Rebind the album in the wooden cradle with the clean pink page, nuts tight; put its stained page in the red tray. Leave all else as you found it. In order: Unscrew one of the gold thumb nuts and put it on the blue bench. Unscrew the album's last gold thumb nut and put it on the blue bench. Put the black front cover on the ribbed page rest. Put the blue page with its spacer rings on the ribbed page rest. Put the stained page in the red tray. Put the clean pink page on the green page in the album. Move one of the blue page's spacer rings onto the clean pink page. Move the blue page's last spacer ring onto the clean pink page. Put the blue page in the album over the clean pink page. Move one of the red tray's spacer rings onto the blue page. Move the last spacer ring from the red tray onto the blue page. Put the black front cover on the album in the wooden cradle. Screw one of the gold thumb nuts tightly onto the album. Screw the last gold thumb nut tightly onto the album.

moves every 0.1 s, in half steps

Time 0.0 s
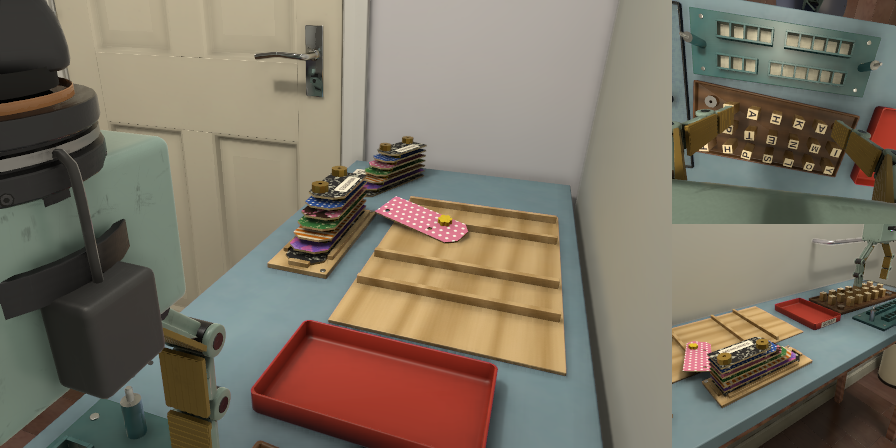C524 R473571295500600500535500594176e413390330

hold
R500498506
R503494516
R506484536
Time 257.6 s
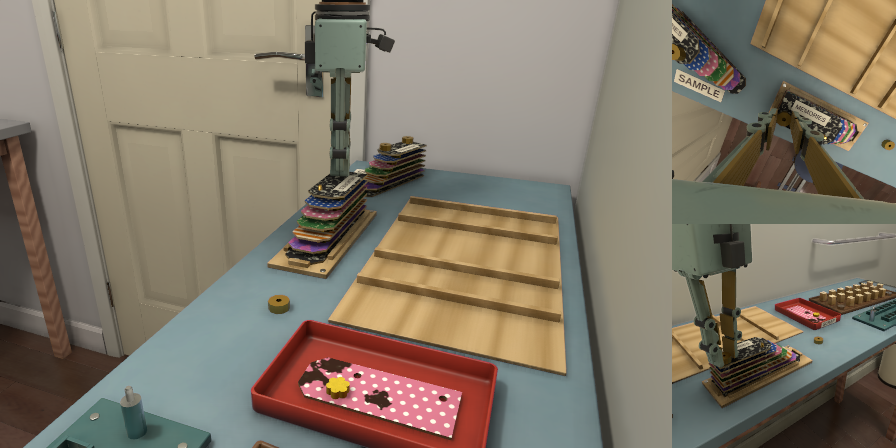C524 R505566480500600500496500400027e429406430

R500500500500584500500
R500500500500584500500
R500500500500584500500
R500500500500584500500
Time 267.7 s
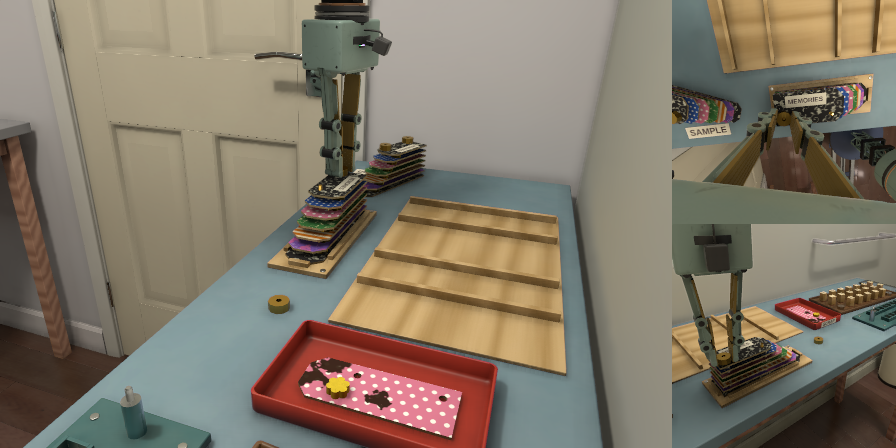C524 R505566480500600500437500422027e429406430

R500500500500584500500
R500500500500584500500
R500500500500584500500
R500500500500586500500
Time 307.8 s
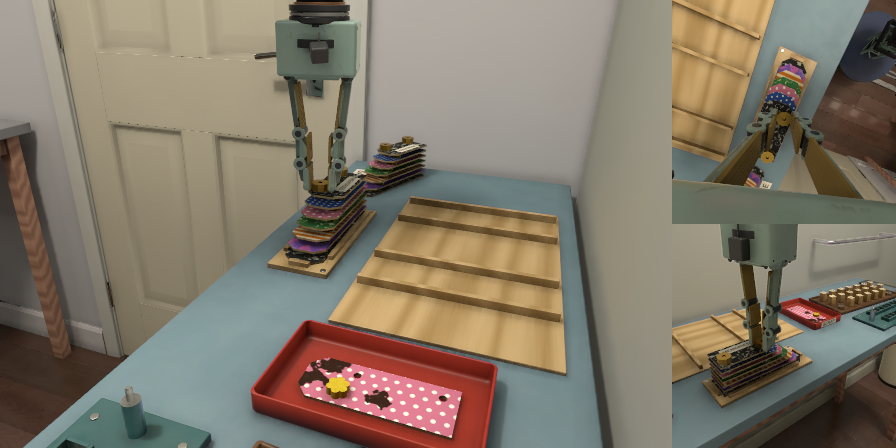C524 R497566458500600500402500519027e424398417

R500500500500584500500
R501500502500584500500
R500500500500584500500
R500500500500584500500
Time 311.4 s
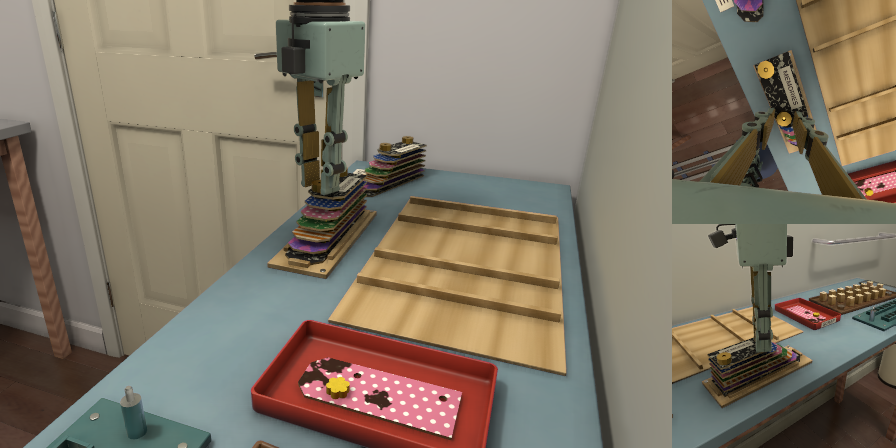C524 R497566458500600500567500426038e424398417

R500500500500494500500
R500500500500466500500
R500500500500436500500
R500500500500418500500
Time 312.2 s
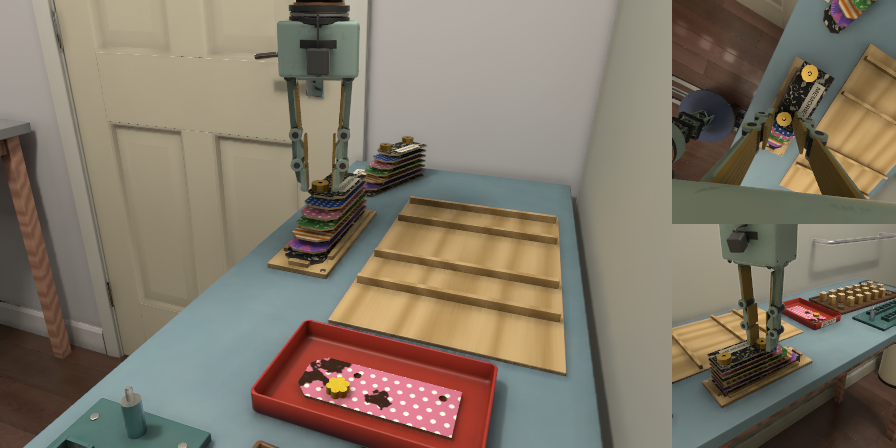C524 R497566458500600500600500507038e424398417

R500500500500416500500
R500500500500416500500
R500500500500416500500
R500500500500416500500
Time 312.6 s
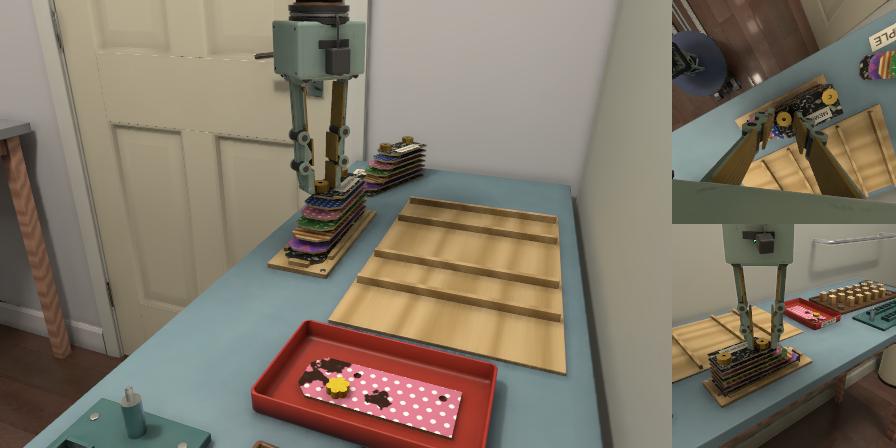C524 R497566458500600500578500563038e424398417

R500500500500416500500
R500500500500416500500
R500500500500416500500
R500500500500416500500
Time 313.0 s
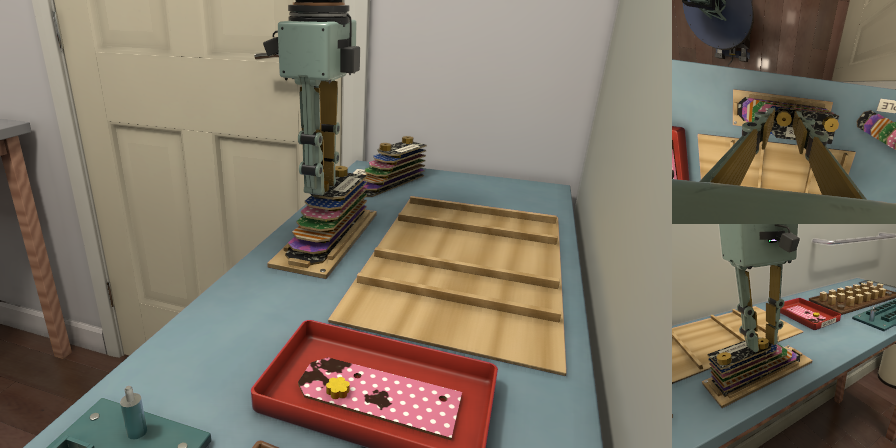C524 R497566458500600500528500596038e424398417

R500500500500416500500
R500500500500416500500
R500500500500414500500
R500500500500416500500
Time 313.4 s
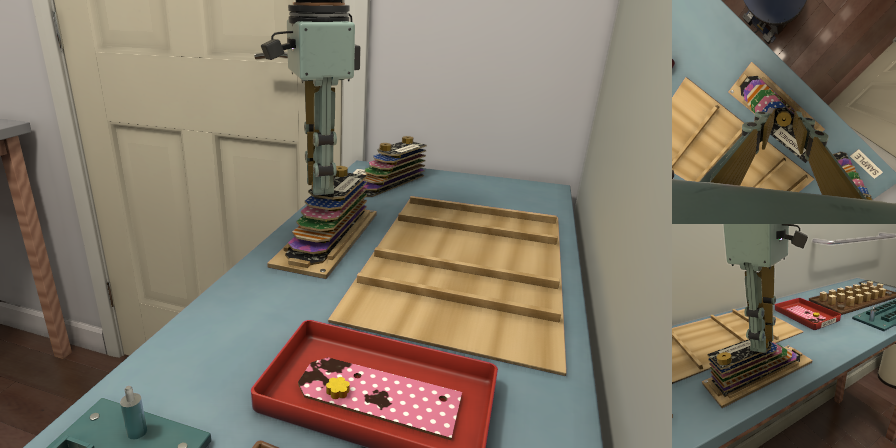C524 R497566458500600500468500595038e424398417

R500500500500416500500
R500500500500416500500
R500500500500416500500
R500500500500416500500
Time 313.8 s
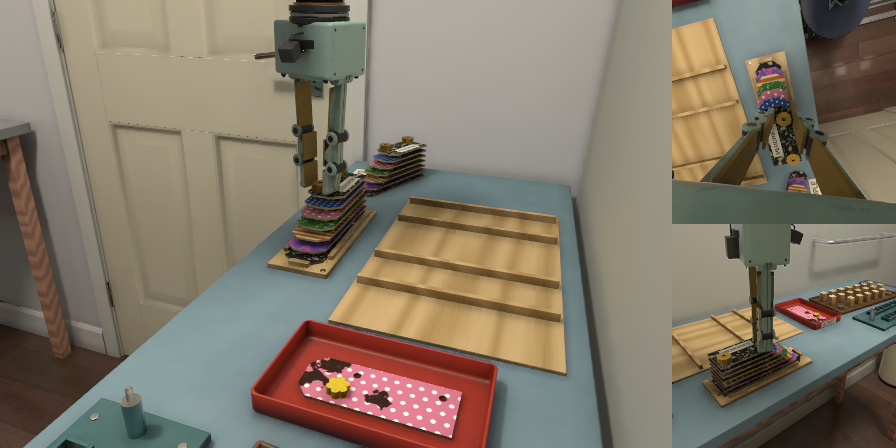C524 R497566458500600501420500560038e424398417

R500500500500416500500
R500500500500416500500
R500500500500416500500
R500500500499416498500
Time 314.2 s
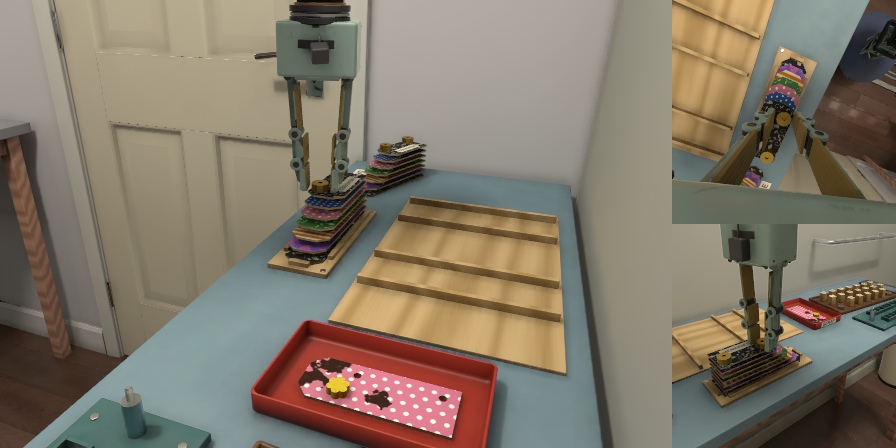C524 R497566458500600500400500503038e424398417

R500500500499416498500
R500500500500416500500
R502500499500416500500
R500500500500416500500
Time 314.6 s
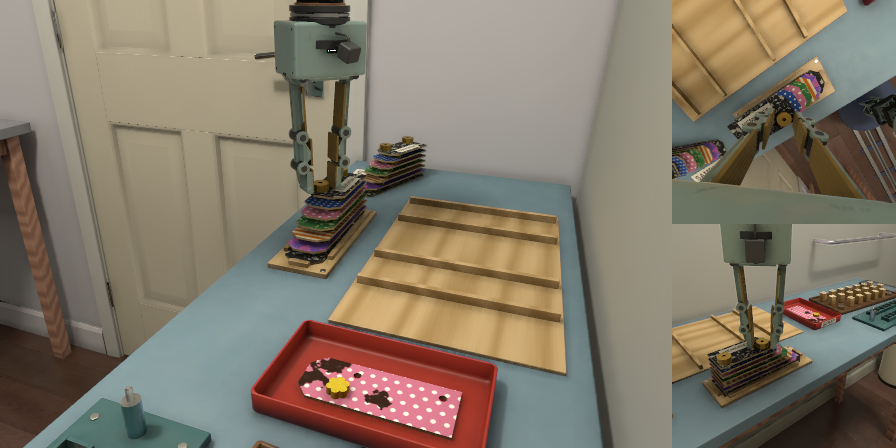C524 R497566458500600500416500446038e424398417

R498500501500416500500
R500500500500416500500
R502500499500416500500
R500500500500416500500
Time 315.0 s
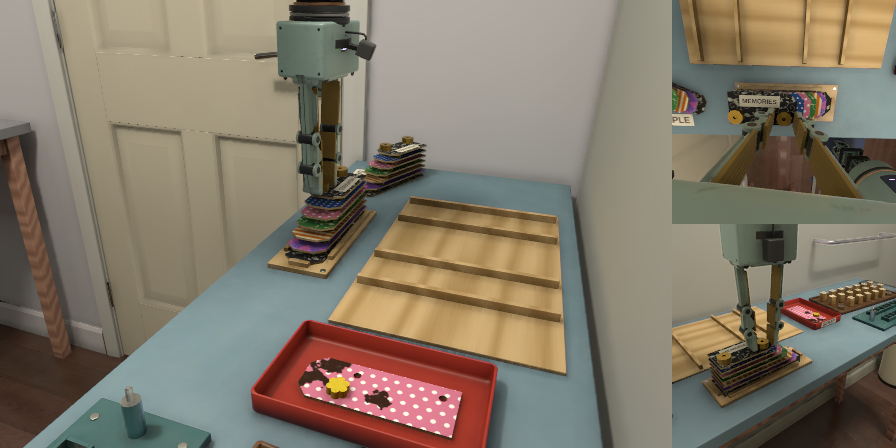C524 R497566458500600500462500407038e424398417

R500500500500416500500
R500500500500416500500
R500500500500416500500
R500500500500436500500
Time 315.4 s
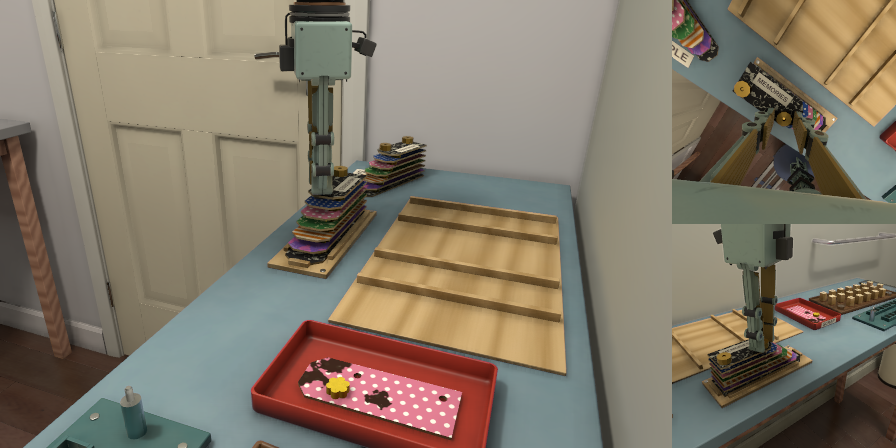C524 R497566458500600500521500402038e424398417

R500500500500470500500
hold
R500500500500500500479
hold
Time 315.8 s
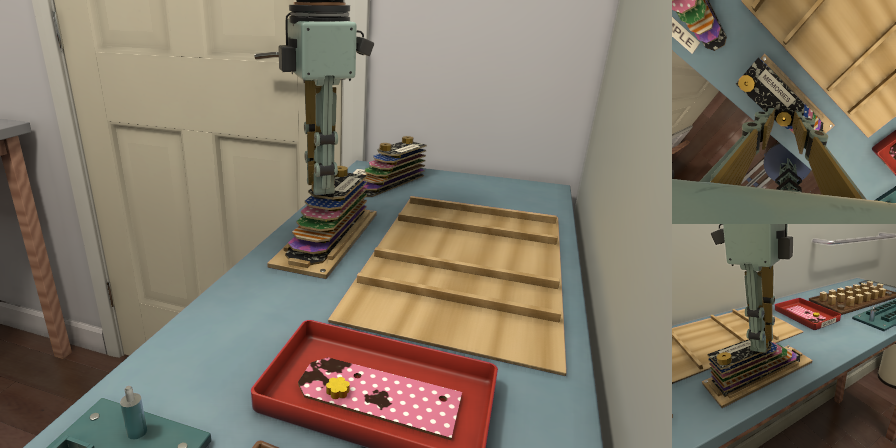C524 R497566458500600500528500404038e424398417

hold
hold
hold
hold
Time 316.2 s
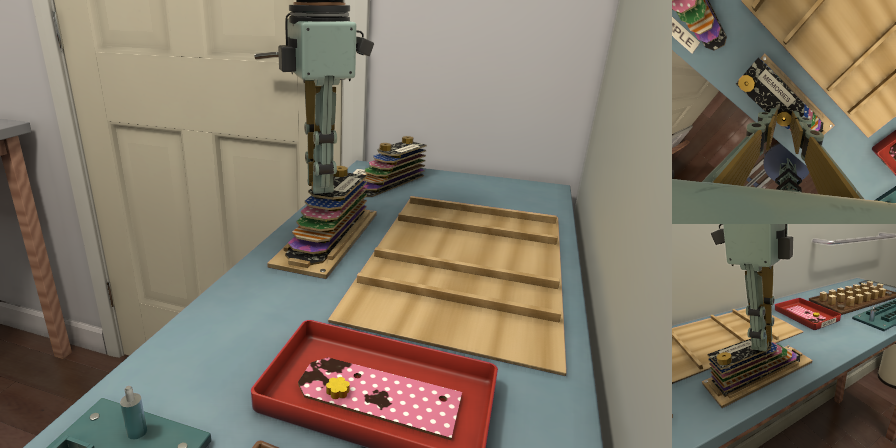C524 R497566458500600500528500404027e424398417

hold
R500500500500522500500
R500500500500554500500
R500500500500578500500
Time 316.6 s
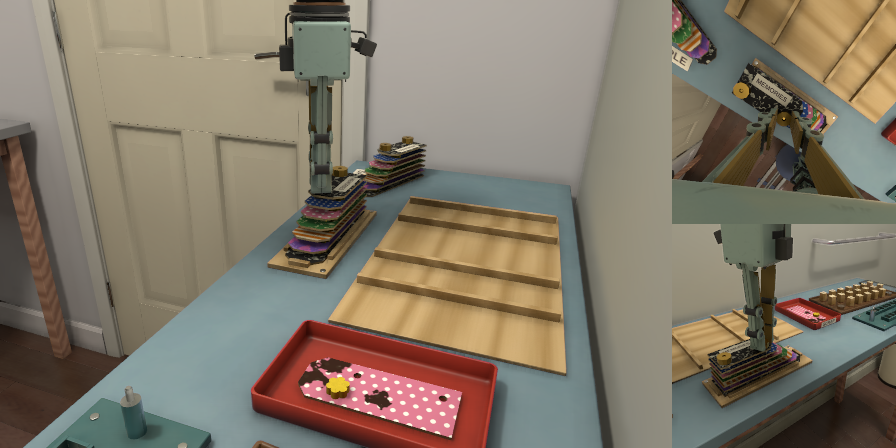C524 R497566458500600500511500401027e424398417

R500500500500584500500
R500500500500584500500
R500500500500584500500
R500500500500584500500
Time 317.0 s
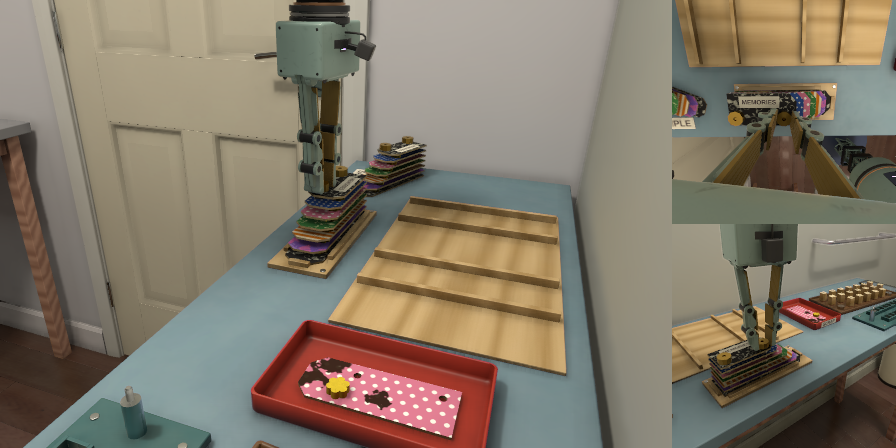C524 R497566458500600500446500416027e424398417

R500500500500584500500
R500500500500584500500
R500500500500584500500
R500500500500584500500
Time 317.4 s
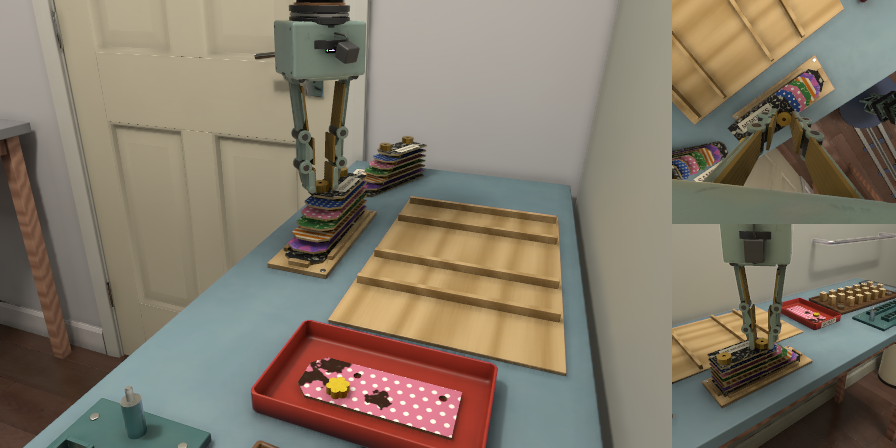C524 R497566458500600500411500455027e424398417

R500500500500584500500
R500500500500584500500
R500500500500584500500
R500500500500584500500
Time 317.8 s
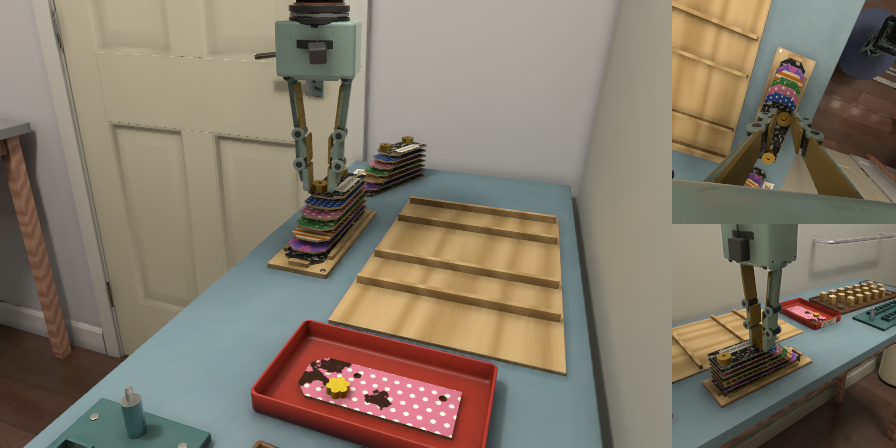C524 R497566458500600500402500522027e424398417

R500500500500584500500
R500500500500584500500
R500500500500584500500
R500500500500584500500
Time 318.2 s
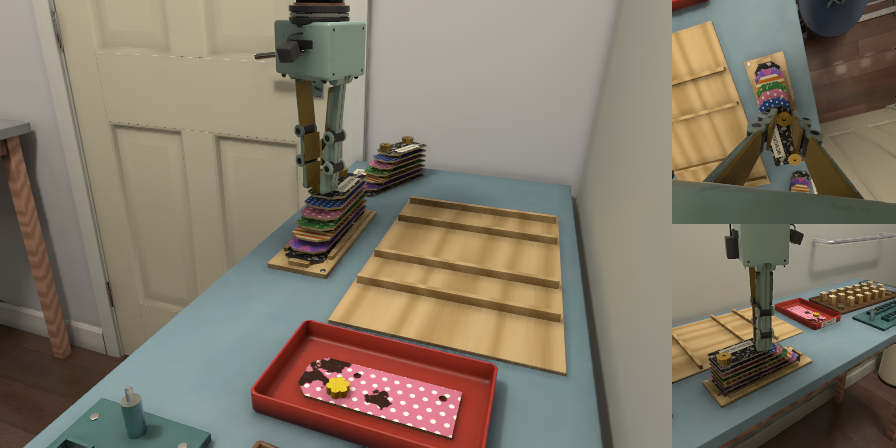C524 R497566458500600500432500573027e424398417

R500500500500584500500
R500500500500584500500
R500500500500584500500
R500500500500586500500
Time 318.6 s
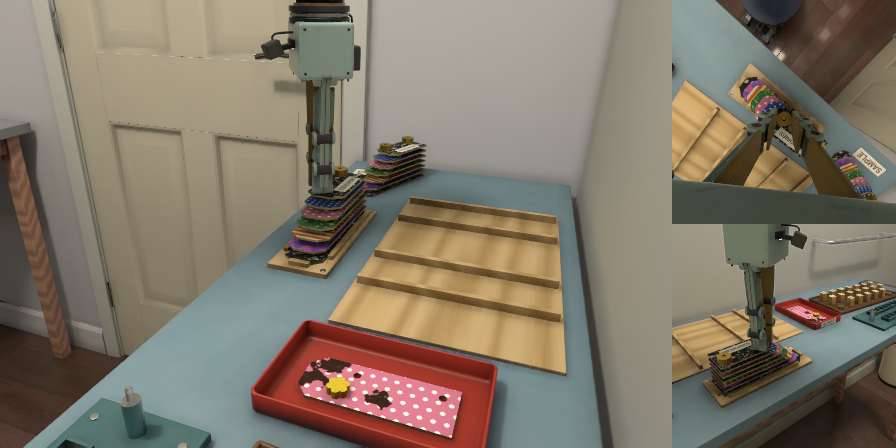C524 R497566458500600500478500598027e424398417

R500500500500586500500
R500500500500584500500
R500500500500584500500
R500500500500584500500
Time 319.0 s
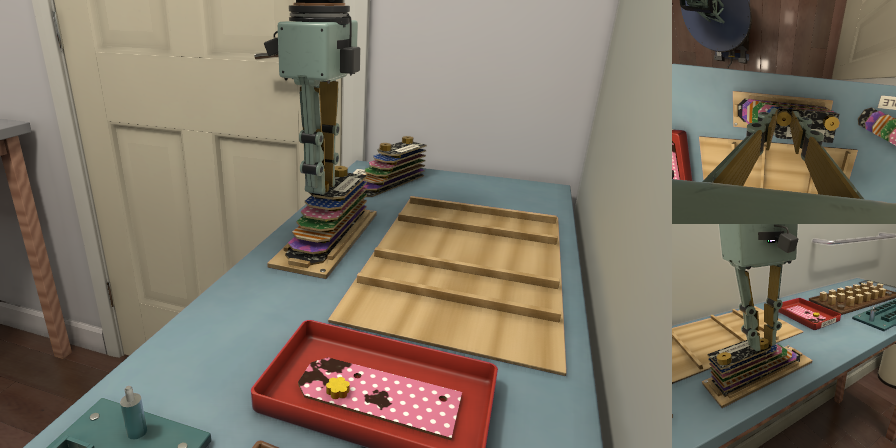C524 R497566458500600500545500589027e424398417

R500500500500584500500
R500500500500584500500
R500500500500584500500
R500500500500584500500
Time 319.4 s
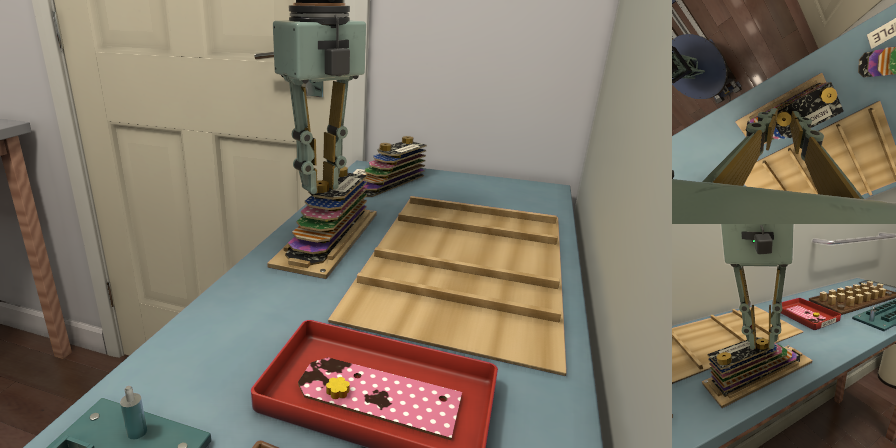C524 R497566458500600500588500548027e424398417

R500500500500584500500
R500500500500584500500
R500500500500584500500
R500500500500584500500
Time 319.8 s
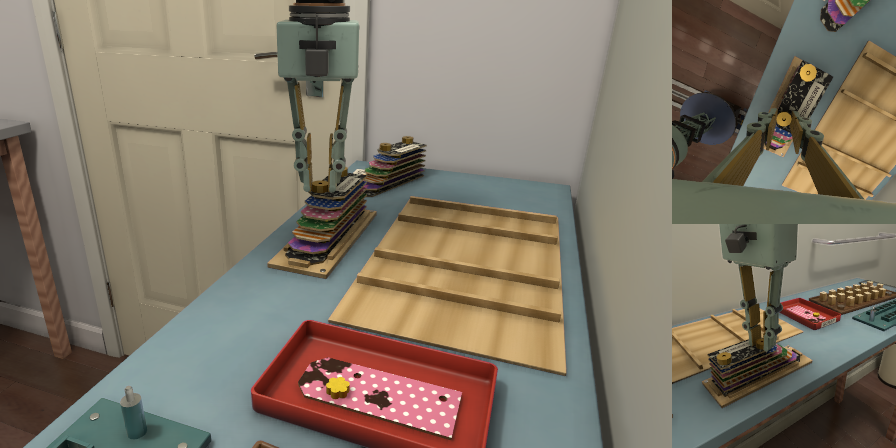C524 R497566458500600500600500496027e424398417

R500500500500584500500
R500500500500584500500
R500500500500584500500
R500500500500574500500
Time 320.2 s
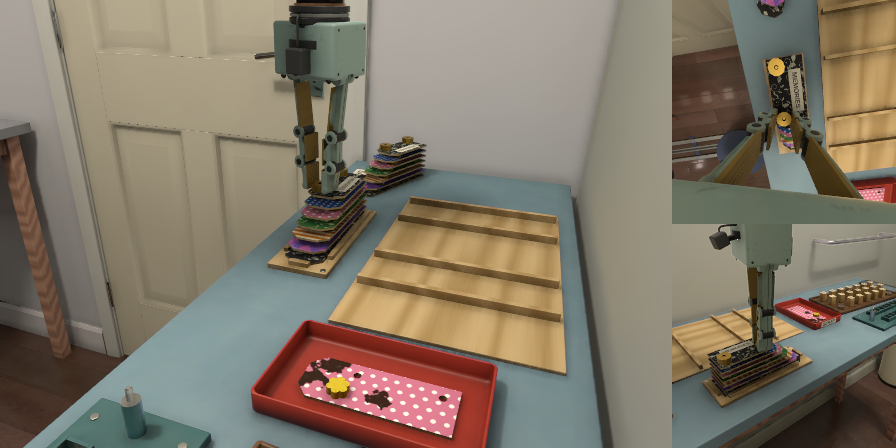C524 R497566458500600500580500440027e424398417

R500500500500544500500
R500500500500516500500
hold
hold
R500500500500500500510
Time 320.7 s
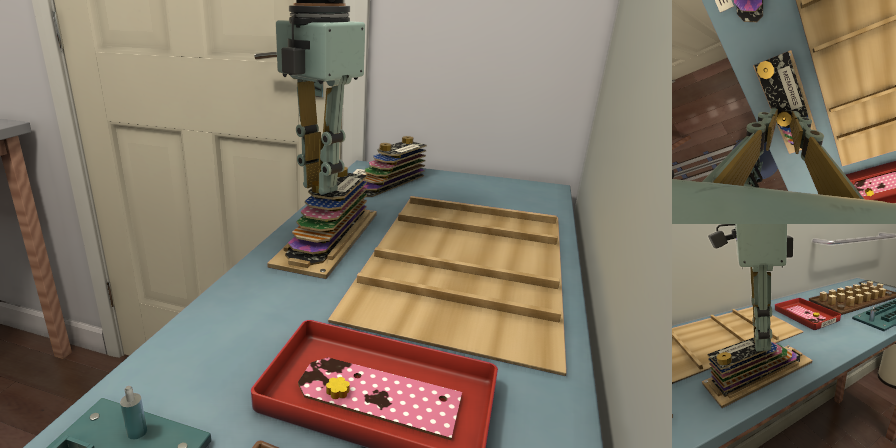C524 R497566458500600500567500425027e424398417

hold
hold
hold
R500500500500490500500
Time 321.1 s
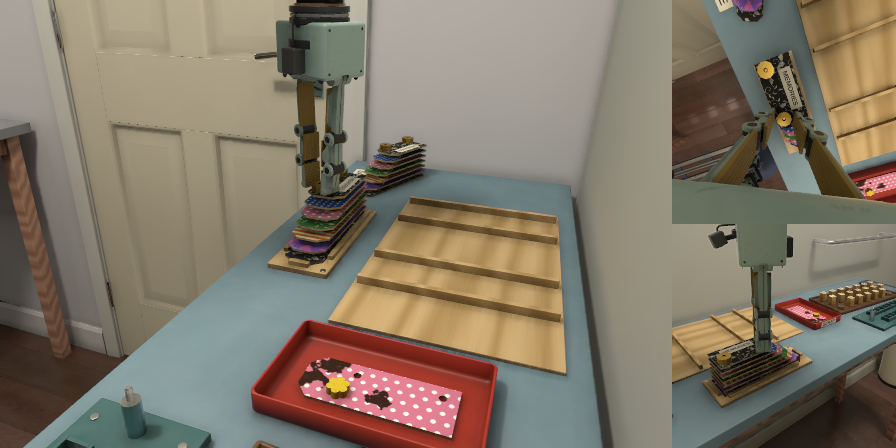C524 R497566458500600500567500425038e424398417

R500500500500460500500
R500500500500430500500
R500500500500416500500
R500500500500416500500
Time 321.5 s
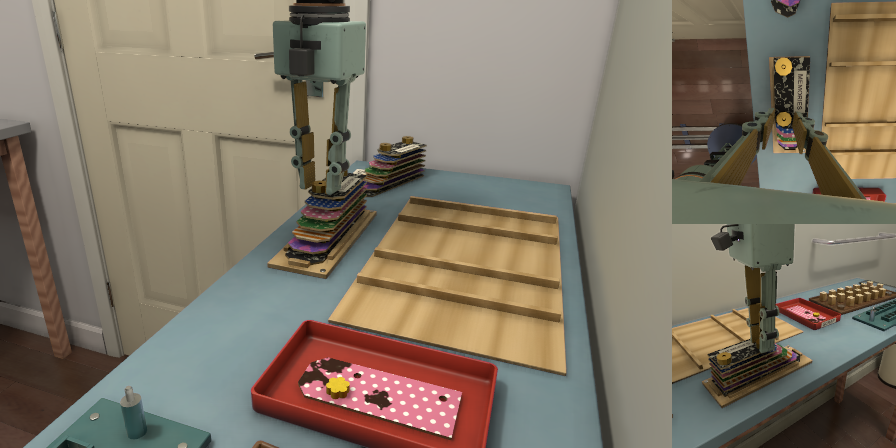C524 R497566458500600500591500458038e424398417

R500500500500416500500
R500500500500416500500
R500500500500416500500
R500500500500416500500
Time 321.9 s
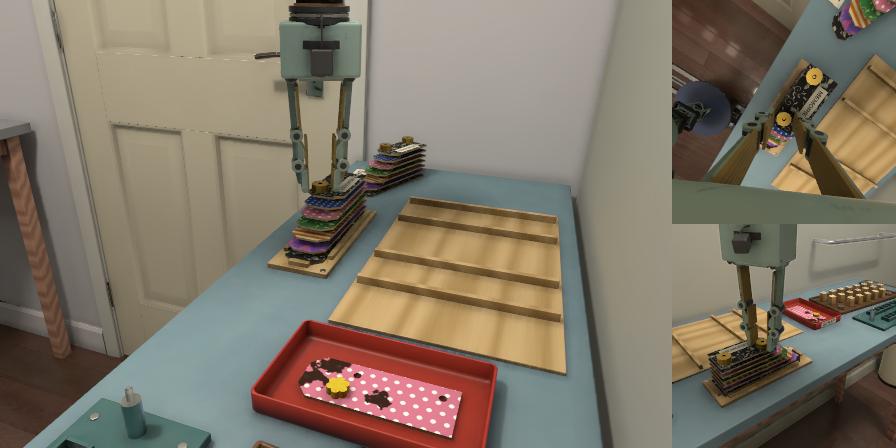C524 R497566458500600500598500518038e424398417

R500500500500416500500
R500500500500416500500
R500500500500416500500
R500500500500416500500
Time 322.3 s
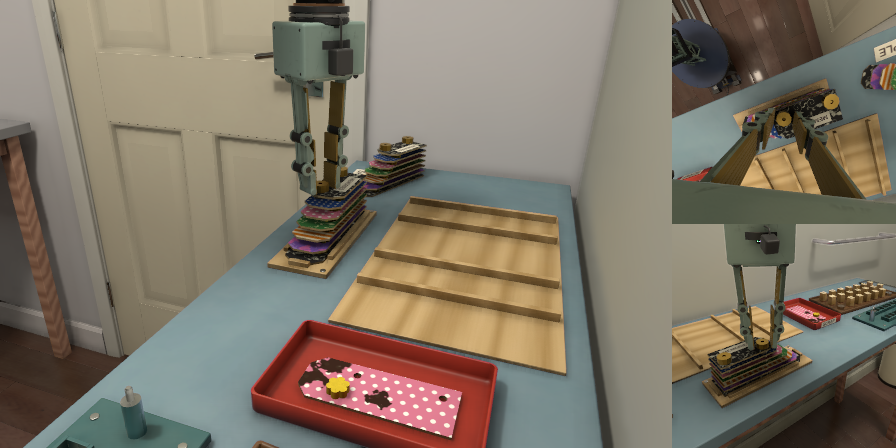C524 R497566458500600500571500571038e424398417

R500500500500416500500
R500500500500416500500
R500500500500416500500
R500500500500414500500
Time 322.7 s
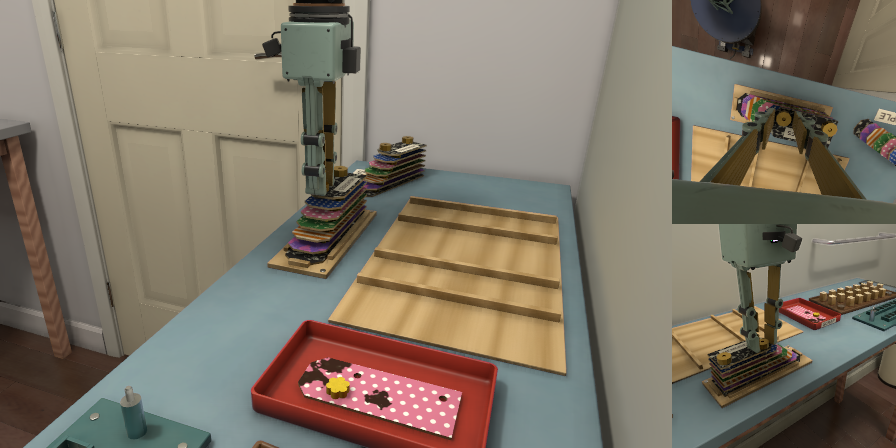C524 R497566458500600500518500598038e424398417

R500500500500414500500
R500500500500416500500
R500500500500416500500
R500500500500416500500
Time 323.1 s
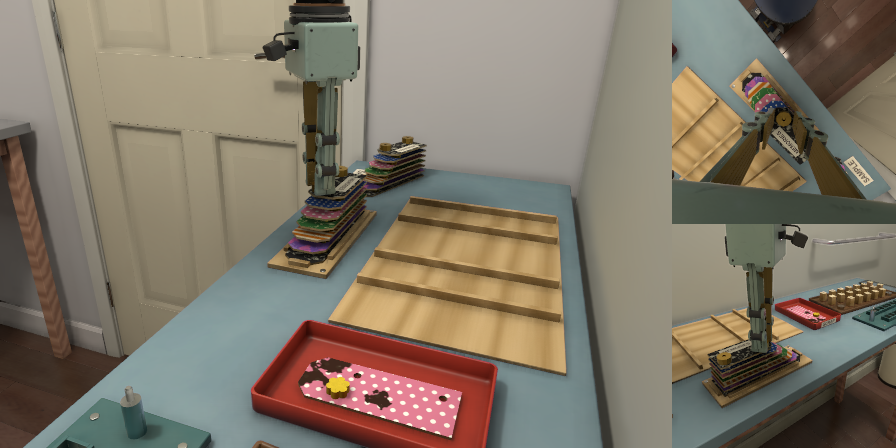C524 R497566458500600500458500591038e424398417

R500500500500416500500
R500500500500416500500
R500500500500416500500
R500500500500416500500
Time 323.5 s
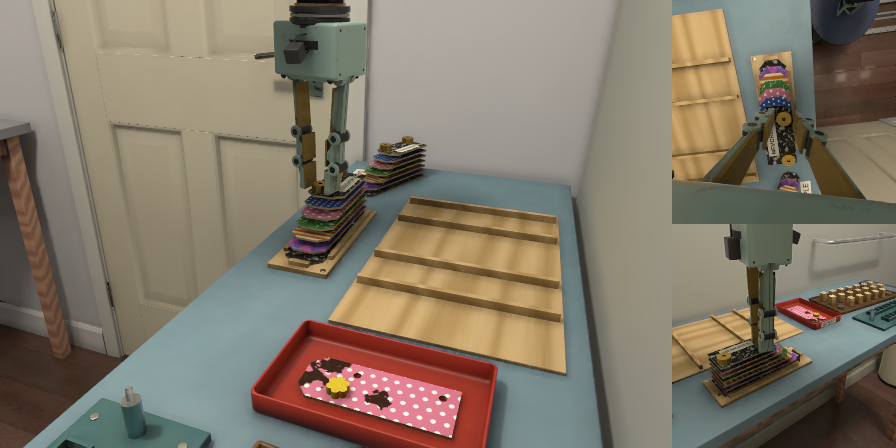C524 R497566458500600500418500557038e424398417

R500500500500416500500
R500500500499416498500
R500500500499416498500
R500500500500416500500
